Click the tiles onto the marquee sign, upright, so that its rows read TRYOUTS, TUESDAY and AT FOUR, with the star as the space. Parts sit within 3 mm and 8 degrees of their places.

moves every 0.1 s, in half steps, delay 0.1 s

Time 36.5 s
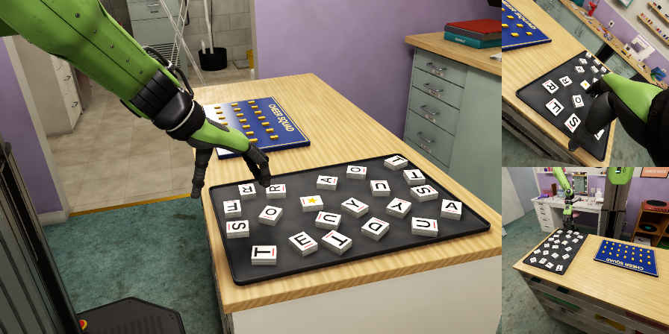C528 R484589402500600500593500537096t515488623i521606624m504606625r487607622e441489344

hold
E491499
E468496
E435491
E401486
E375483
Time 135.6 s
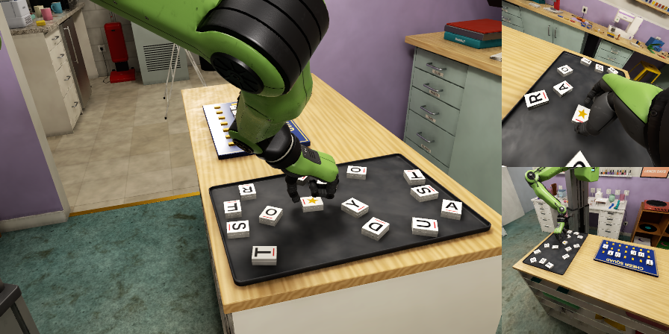C528 R522607417498597526600499509029t515517624i516577625m506544574r490540566e501517343

R499510504500500500500t500504500i500496500
Rt500503500
R500500500t500499500i499500500
Rt500506499i500494499m500500499r500500499
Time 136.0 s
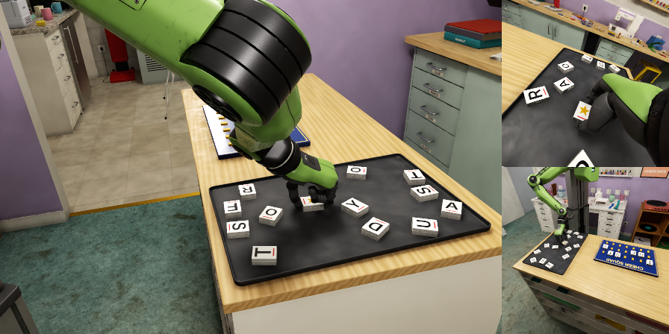C528 R522610417498597526600500509023t515521624i516574625m506543574r490540566e498521341

R500492500t501513498i501488498m501500497r500500497
R500482500t501517497i502484497
R500470500t501515497m500500497r500500497
R505462503502500498500t501517496i502482496m500500497r500500497
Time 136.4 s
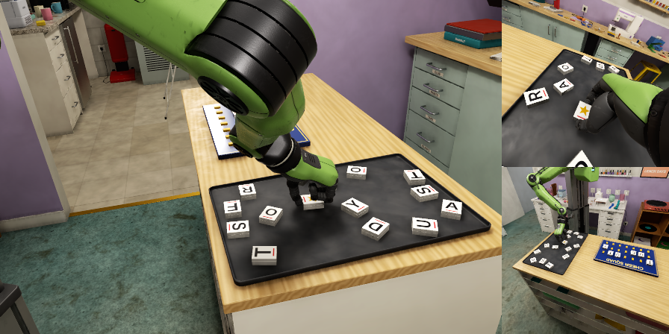C528 R522608417498596526600499509020t515523624i515573625m507544572r490540563e500519342

R531464519504506491500m500500497
R558470534506514483500m500500497r500501497
R574476537506520481500m500500497r500501497
R576478536506524483500
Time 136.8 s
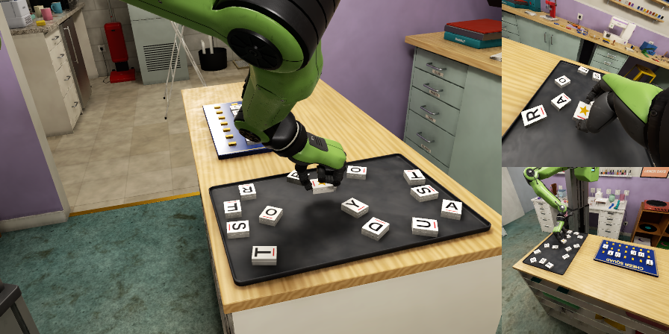C528 R531600422508595529600491502020t515523624i516572625m506544568r490541559e504516347

R573484533503528484500m500500497r500501498
R569488532502530488500
R560492539501532494500
R548492546500532500500m500501498r500501499
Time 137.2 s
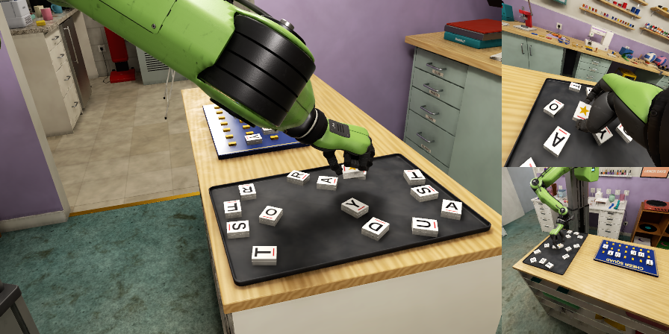C528 R545598428522593528597482484020t515523624i516572625m506544565r490542557e499528351

R529496559501530506500
R512498570500526512500
R494498578500520518500
R482498580500514520500
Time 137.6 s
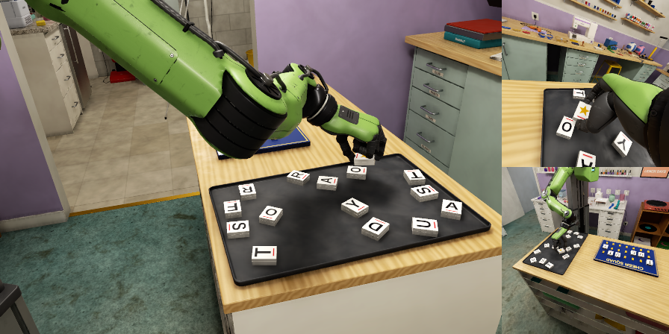C528 R552598440523595523592487463021t515523624i516572625m506545563r490543556e493544369

R485496552499508514500
R494498519
hold
hold
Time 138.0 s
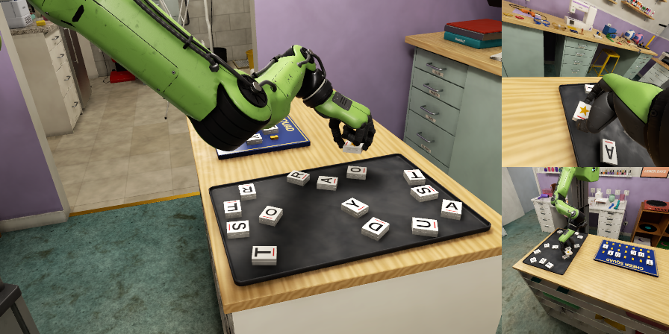C528 R549598452514597521590496457021t515523624i516572625m506545563r490543556e490548383

hold
hold
B500500503
B500500511
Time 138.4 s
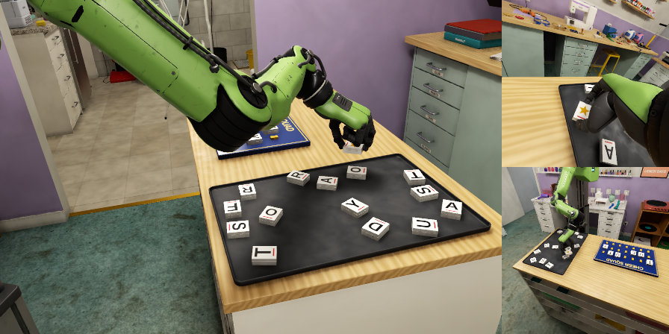C528 R549598451514597522590496457021t515523624i516572625m506545563r490543556e490548383

B500500524
R498498502 B500500538
R497498503 B500500550
B500500560
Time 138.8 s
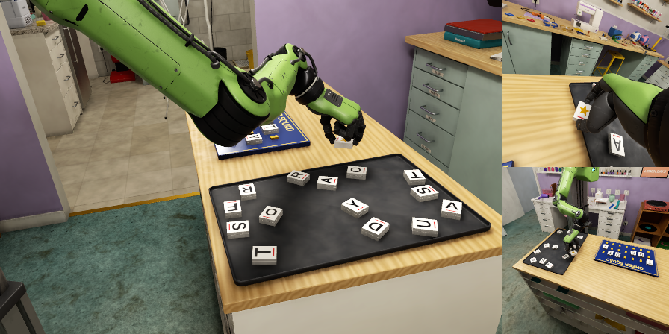C528 R542598464513597523593496465021t515523624i516572625m506545563r490543556e488548394

R499500504500498500500 B500500567
B500500572
B500500576
R498498499 B500500577
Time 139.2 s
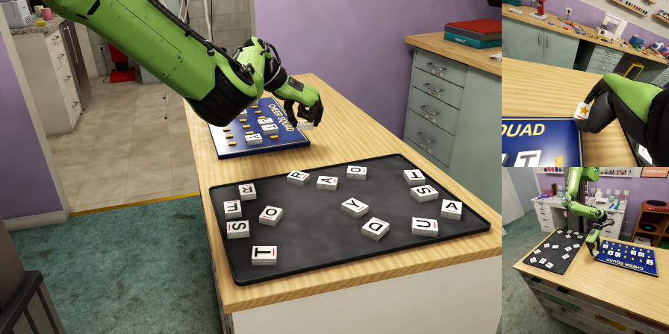C528 R524598491508597525598496482021t515523624i516572625m506545563r490543556e484548409

B500500576
B500500572
B500500566
B500500557
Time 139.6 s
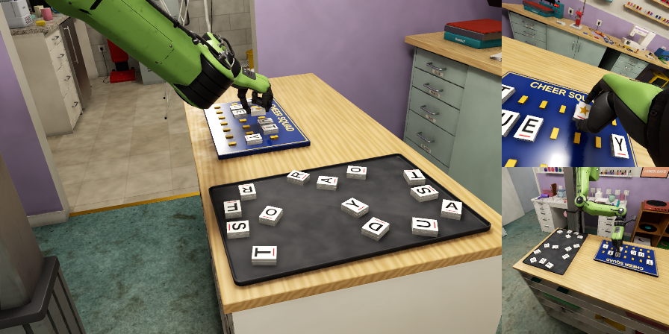C528 R494598519503597526600496505021t515523624i516572625m506545563r490543556e473548430

B501500547
R501500499 B501500536
B500500524
R501500499 B500500512
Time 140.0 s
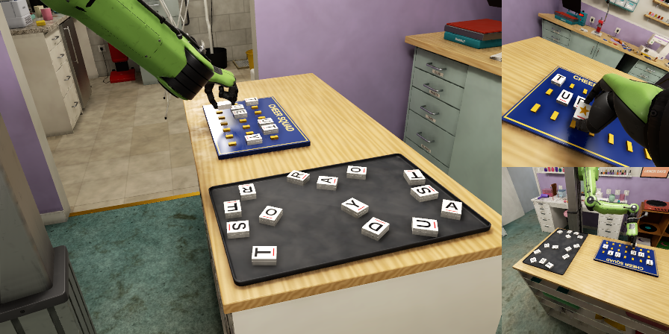C528 R470598534499597526598496520021t515523624i516572625m506545563r490543556e463548444

R503500497
hold
R500500500500502500500
hold
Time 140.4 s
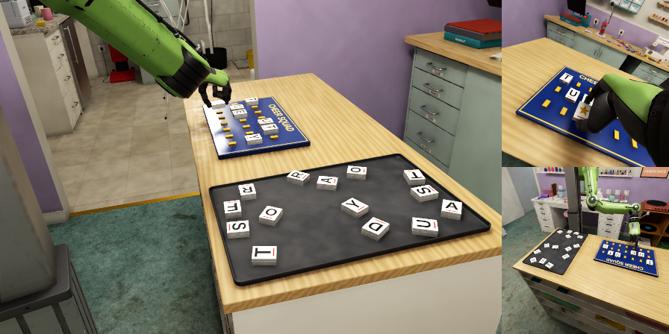C528 R468598535498597526598496522021t515523624i516572625m506545563r490543556e463548444

hold
R506518495501500502500
R512534492
R510534494503500503500
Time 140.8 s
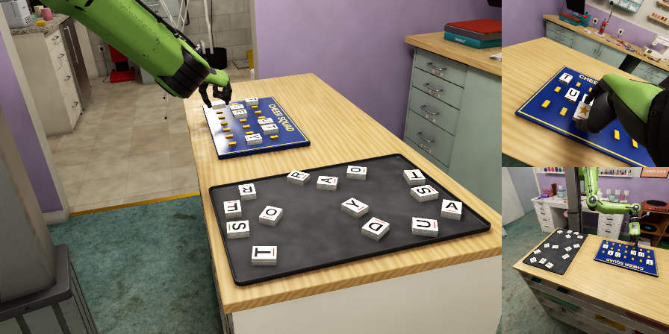C528 R469599535498596526598496521021t515523624i516572625m506545563r490543556e463548444

R503524497500500503500
R500516500
R500512500t500513497i501487497
R500510500501500502500t500504499i500496499
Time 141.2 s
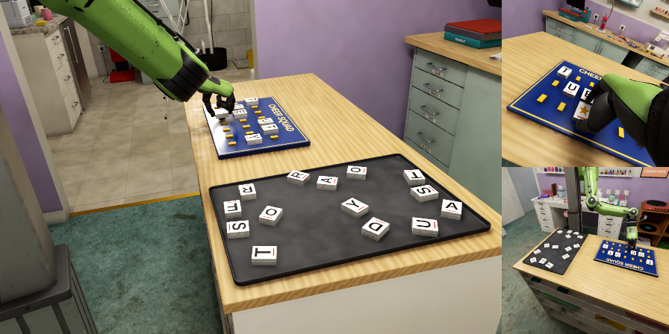C528 R470605534496596526598498521021t515523624i516572625m506545563r490543556e462549443

R500510500t500499500i500501500
Rt500498500i500502500
R500502500500500500500t500498500i500503500
hold
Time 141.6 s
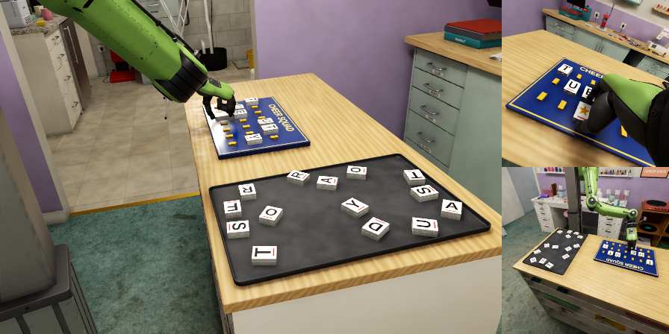C528 R470607534495596527598499521024t515520624i515573625m506545563r490543556e462550443

R500498500
R500486500500500497500
R497474500i500502500
R487476498500502500500t500499500m500499503r500499502
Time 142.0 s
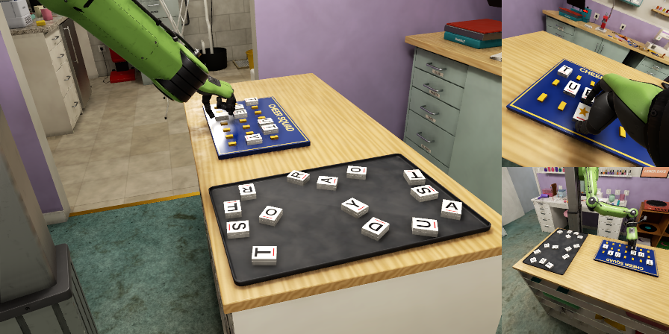C528 R470605534496596527598498521026t515519624i515575625m506545563r490543556e462550443

R476484494m500500506r500499505
R468494494498502504500m500500506r500499505
R468504494498502507500t500499500m500500506r500499506
R478518496498502507500m500499505r500499505
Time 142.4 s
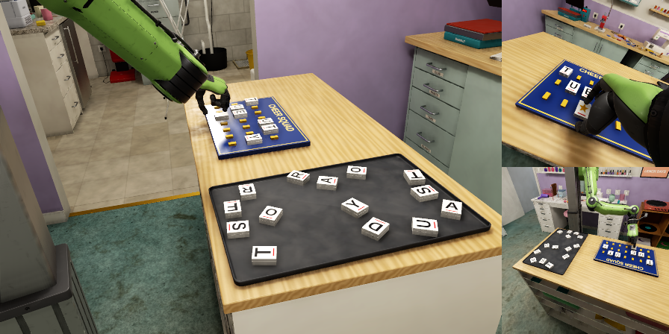C528 R464602533494596526598500519027t515518624i515576625m506544570r490541562e461551443

R490532495497502505500m500499504
R498538494495500504500
R498548494493500504500i499499501
R498550494i498498501
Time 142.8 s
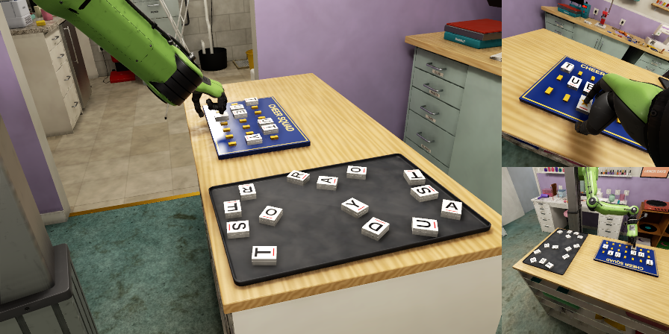C528 R463604532493596526598502519027t515518624i517577624m506543573r490541565e460551443

R497546497
R497526500497502503500
R497502503498502501500i497499501
R495476504502502499500i496500501
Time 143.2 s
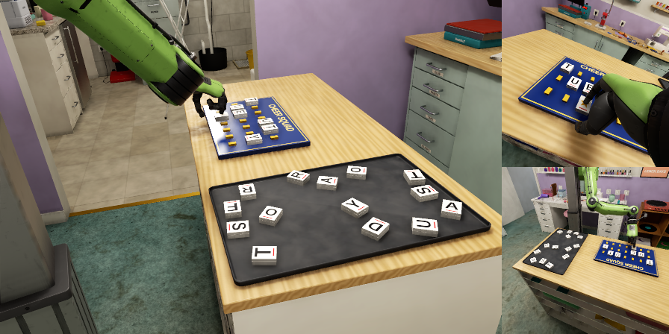C528 R464604532494596526598501519026t515518624i516574625m506543574r490541565e460551442

R491458505503502497500
R491466502i500501500
Ri501500499r500500501
Rm500501501
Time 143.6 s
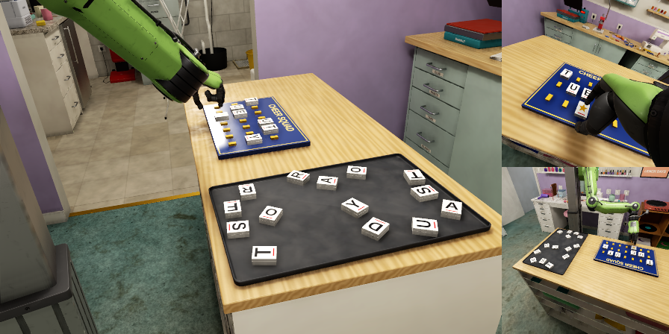C528 R463597532496596527598499518026t515518624i514576626m506543573r490541565e462550443

Ri501500500
hold
hold
R499498498
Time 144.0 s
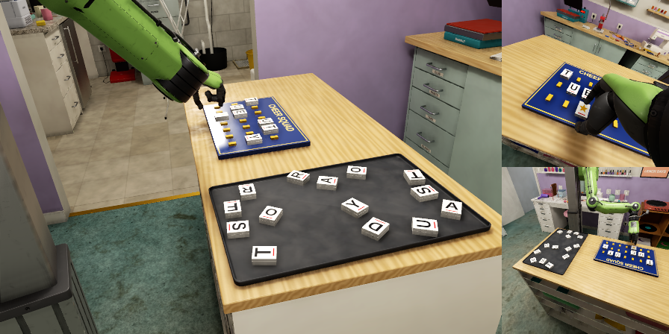C528 R463598533496596527598499518027t515518624i515576625m506544574r490541566e462550443

R499498498
hold
R500500500
hold
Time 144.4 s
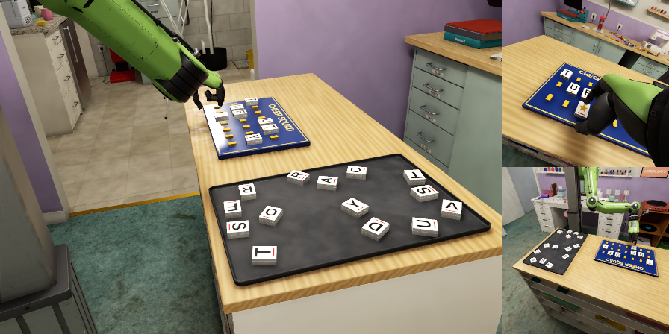C528 R463598532496596527598499518027t515518624i515576626m506544574r490541566e462550443

hold
R517502514502484493500t500498500i500502500
R539504530504466486500
R561500540507450478500
R573494545506440471500
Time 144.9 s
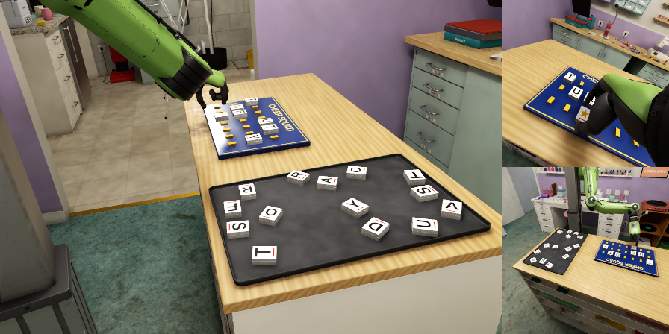C528 R467598536497596528595494530029t515517624i515577626m506544574r490541566e464548442

R581490538507436465500
R582488530504434462500
R577488518503434460500
R570488508503436460500
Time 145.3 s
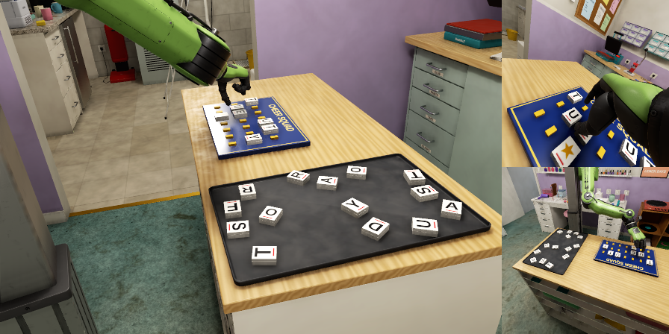C528 R484597544507594532568472568029t515516624i515578626m506544574r490541566e475540440

R571486499500438460500
R574482491499440459500
R578482480496440456500
R582484466495440454500
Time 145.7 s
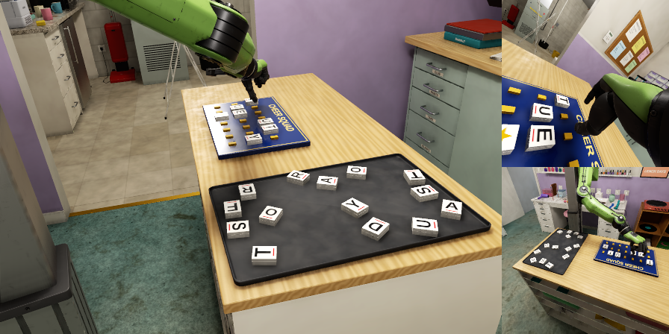C528 R502593544520590539513458590029t515516624i515578626m506544574r490541566e486528436

R583490449490442455500
R581494432489442457500
R581502413486442459500
R577506396483444462500
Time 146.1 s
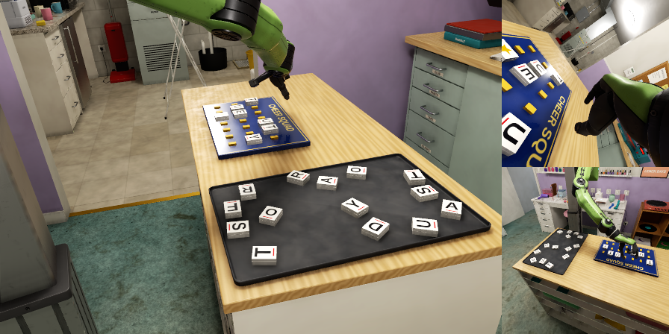C528 R521591532532584544461470587029t515516624i515578626m506544574r490541566e492519434

R568510383482448468500
R558514375482454476500
R546516370483458483500
R535516366484462488500
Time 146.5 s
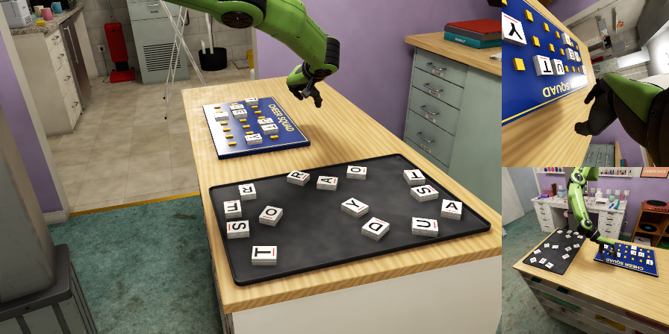C528 R536594506534582546427492568030t515516624i515578626m506544574r490541566e495515429

R525516361486466493500
R515516359487468498500
R505514360491472502500
R495510361492474507500
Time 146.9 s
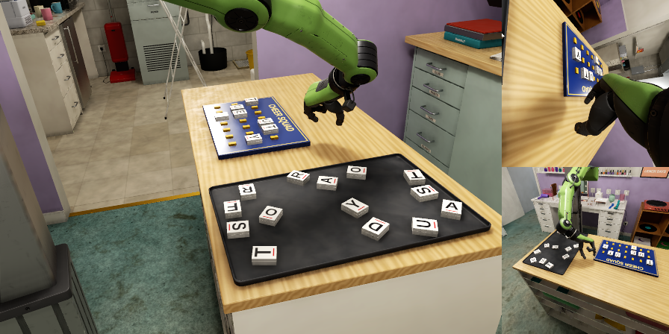C528 R541596481528584546413501550030t515516624i515578626m506544574r490541566e496516423

R484506360495474510500
R475504365498476513500
R471502387501482513500
R473500417502486511500
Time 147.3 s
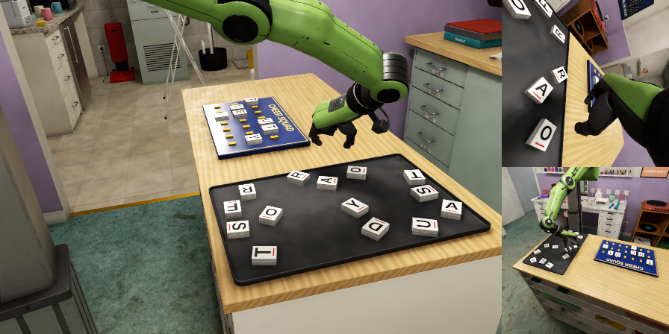C528 R538598451514587547405498532030t515516624i515578626m506544574r490541566e496519413

R483500456
hold
hold
hold
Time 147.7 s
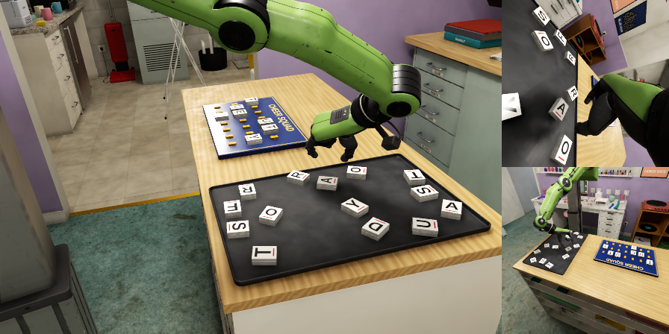C528 R534598440507587549404493526030t515516624i515578626m506544574r490541566e496520408

hold
hold
R495514486
R490528474500502497500
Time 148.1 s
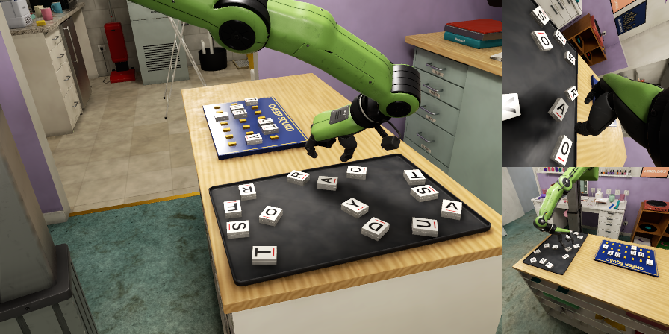C528 R534598440506587549404492526030t515516624i515578626m506544574r490541566e496520408

R492534473500502494500
R494534481499502493500
R496532490499504493500
R497528497499504493500t500504500i500496500
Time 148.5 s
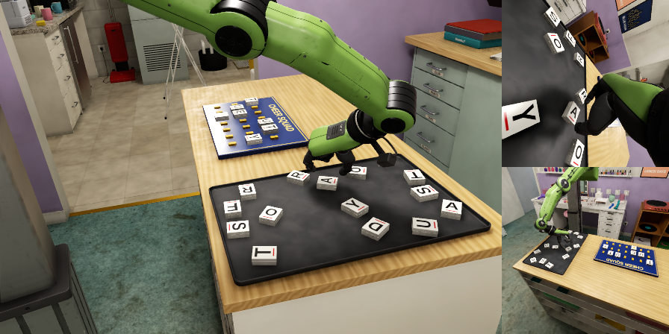C528 R533604435510587549404496527030t515516624i515578626m506544574r490541566e495522404

R498524501499504493500t500505500i500495500
R498520501499504496500t500505500i500495500
R498512501500502497500t500504500i500495500
Rt500499500i500499500
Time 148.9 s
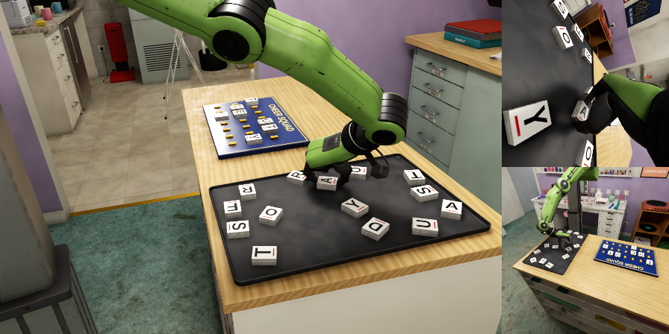C528 R533610435516586548405500530023t515520624i515573626m506544574r490541566e494523402

R500500500t501506499i501493498m500500499r500500499
Rt501513498i501486497m500500497r500500497
R502492499498500501500t502518496i502483496
R502482499498498504500m500500497r500500497
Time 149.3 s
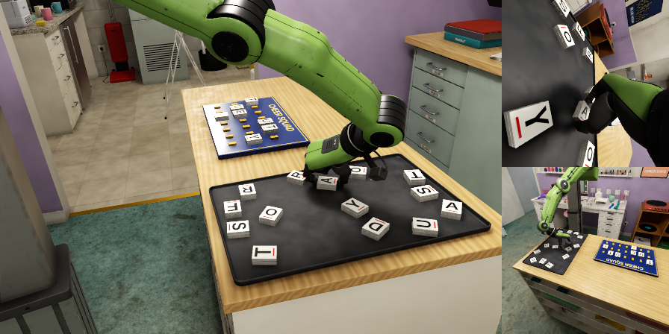C528 R533610435516586548405501530022t515521624i515571625m507544573r490541565e494523402

R500468500501496507500t501518496i502483496m500500497r500500497
R504462505502494509500m500500497
R512472526500498500500m500500497r500500497
R526486554499504490500
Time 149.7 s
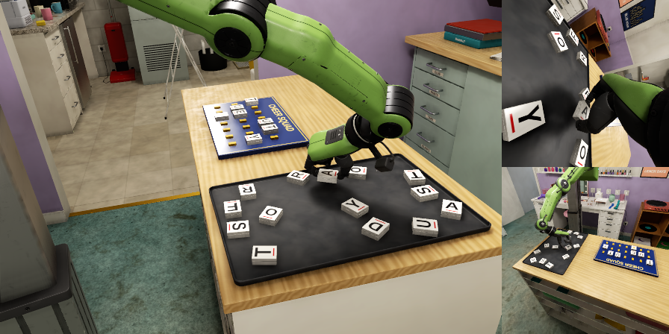C528 R534604436511587548404496528021t515522624i515571625m507544569r490541561e495521405

R534490587501508483500m500500497r500501497
R538488610503512482500
R537484622504514480500m500500497r500501498
R535480623507516481500
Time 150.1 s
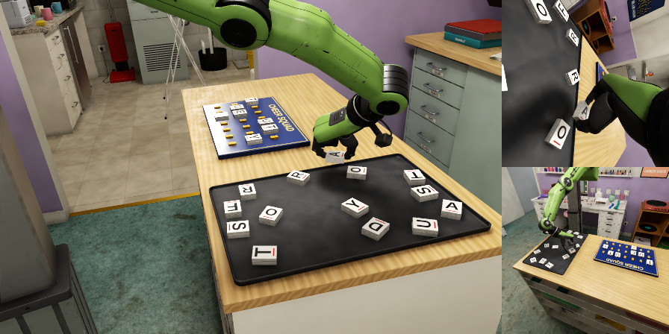C528 R541601456524585548406507534021t515522624i515571625m507544566r490542558e496518415

R533478623510520481500m500501498r500501498
R530478623511524482500
R527478625512530484500
R524478625517538486500
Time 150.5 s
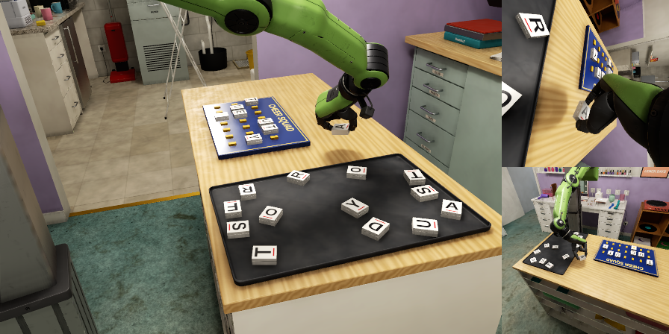C528 R548597479540578548413516546021t515522624i515571625m507545564r490543556e496516422

R521482622521548490500
R515488614522558494500
R507494600521562500500
R500496582522564504500
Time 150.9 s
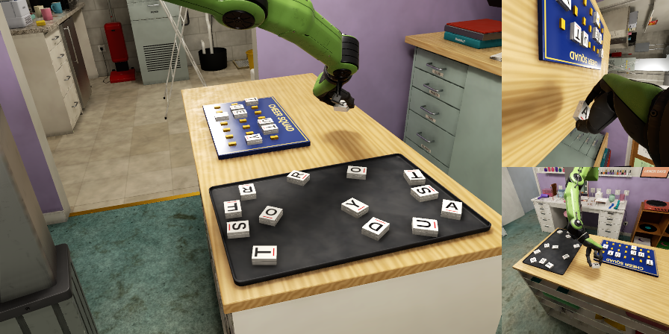C528 R553593504561569540435513575021t515522624i515571625m507545563r490543556e494516430

R491502563522566507500
R482504550522568510500
R472508535520566511500
R466508525519566513500
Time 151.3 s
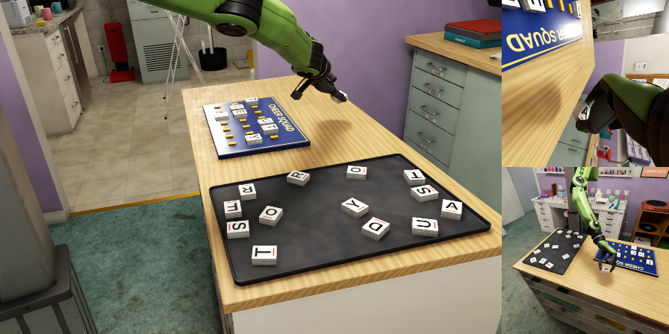C528 R552592518571568518478497597021t515522624i515571625m507545563r490543556e491520434

R457510514519566515500
R450510506517566517500
R441508496514566517500
R430508489512566516500
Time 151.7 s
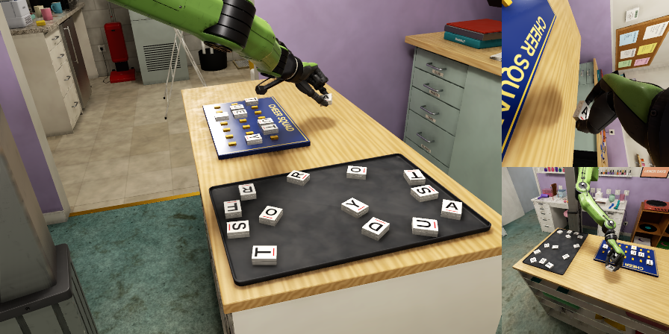C528 R543595521566575494527484595021t515522624i515571625m507545563r490543556e486528438

R420504482509566516500
R411500477506566516500
R401500469502564514500
R392504461498562515500
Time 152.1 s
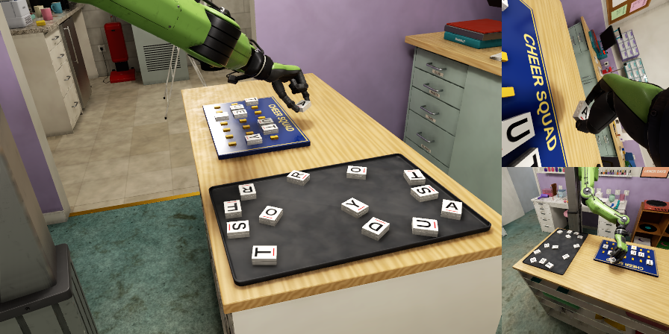C528 R522596516544584469575484565021t515522624i515571625m507545563r490543556e476537445

R388506454493558514500
R390504453492554512500
R408502455491542508500
R432502464490530506500
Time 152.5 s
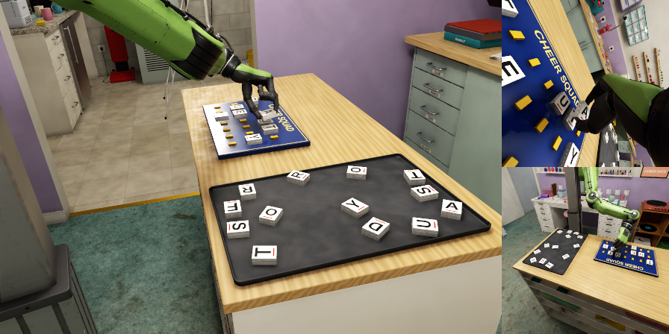C528 R501597508523586454594493533021t515522624i515571625m507545563r490543556e468542448

R463502479493516504500
hold
hold
R502500499
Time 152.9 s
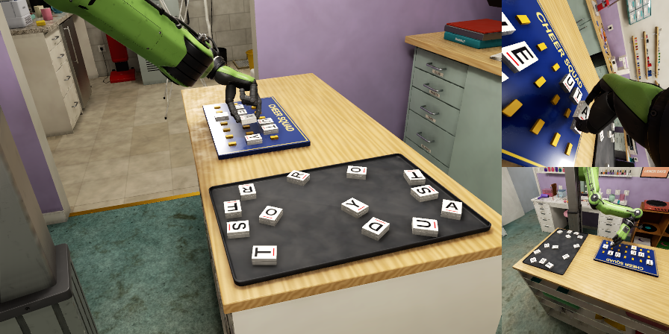C528 R491598503514584448598496520021t515522624i515571625m507545563r490543556e464544450

hold
hold
R500516500500500503500
R502532499500498506500
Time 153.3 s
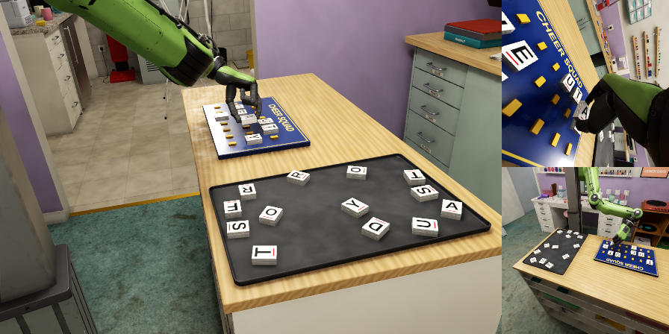C528 R491599503513584448598497520021t515522624i515571625m507545563r490543556e464544450

R499534498
R500524500503500503500
R500516500
R499512498t500513497i502487497m500500499
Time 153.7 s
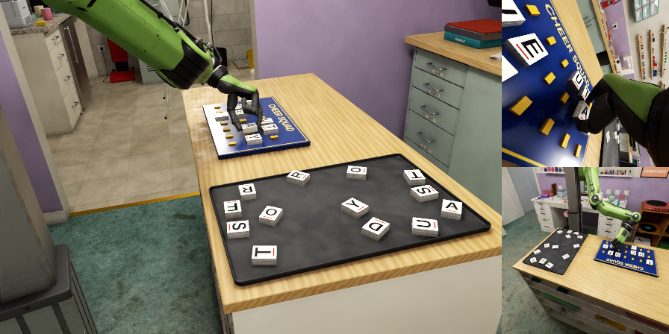C528 R491604503511585448598499521021t515522624i515571625m507545563r490543556e462546450

R499512498501500502500t500504499i501496499m500500499
R500510500t500499500i500501500m500500501
R500506500t501498500i500502500m500500501
Rt501497500i500502500
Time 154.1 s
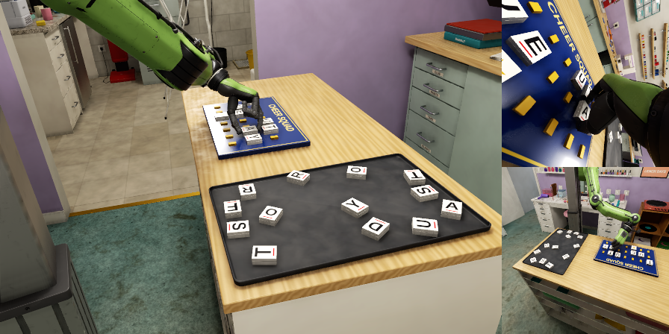C528 R491606503511585449598500520024t514520624i515573625m507545563r490543556e461546450

Rt500498500
R500496500i500501500
R500486500i500501500
R497476500499500498500
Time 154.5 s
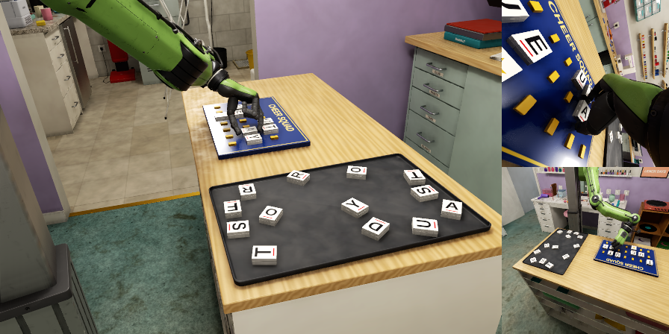C528 R491606503511585449598500520027t515518624i515574625m507545564r490543556e461546450

R486476499497502500500m500500501r500499502
R476484497497504503500m500499505r500499505
R468494496495506504500i500501500m500498507r500499505
R468504494497506505500m500499507r500499506
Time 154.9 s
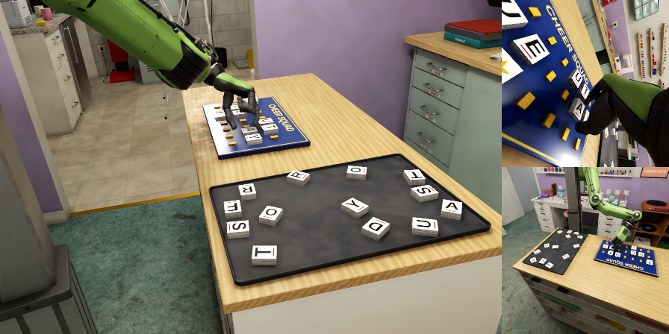C528 R487602502510584447598500519026t515518624i515575625m507544567r490542559e462546450

R479516497497504505500m500500505r500499505
R492526499498502507500m500500503r500499504
R497528500500500506500m500500502
R497536500500498506500r500500501
